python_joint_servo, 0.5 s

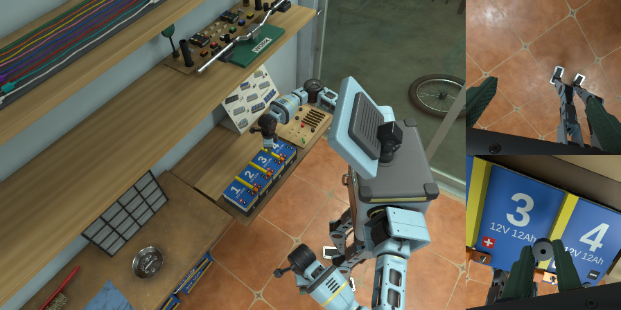R joints 98 52 -90 102 91 -91 -129, 450 -281 160, 0 0 -100, -2 -100 0, 23. L joints 115 81 -94 126 100 -99 -125, 312 381 229, 0 0 -100, 15 -99 0, 104. Torso joints 519. Base. Camera 357 728 1474, 17 -59 -79, -98 -10 -14
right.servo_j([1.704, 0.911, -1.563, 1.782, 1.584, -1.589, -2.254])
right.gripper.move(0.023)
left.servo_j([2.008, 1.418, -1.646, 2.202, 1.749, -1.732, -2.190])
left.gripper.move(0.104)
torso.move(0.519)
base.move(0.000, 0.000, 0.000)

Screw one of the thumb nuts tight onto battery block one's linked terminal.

right.servo_j([1.706, 0.559, -1.575, 1.559, 1.585, -1.574, -2.499])
right.gripper.move(0.000)
left.servo_j([2.005, 1.416, -1.649, 2.200, 1.748, -1.729, -2.192])
